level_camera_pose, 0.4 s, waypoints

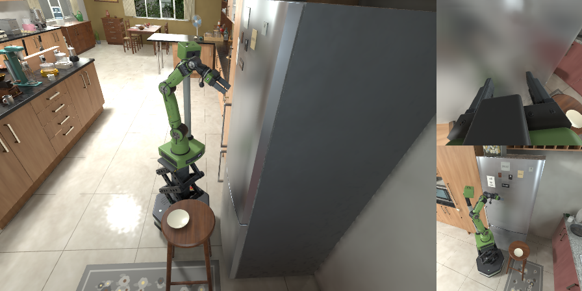R 70 425 1127, 82 49 -29, -34 0 -94, 71. Camera 1875, 4 59 81, 100 -6 0
R517606532582549471466500406071

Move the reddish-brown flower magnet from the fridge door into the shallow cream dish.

R519587537599510495495500400071
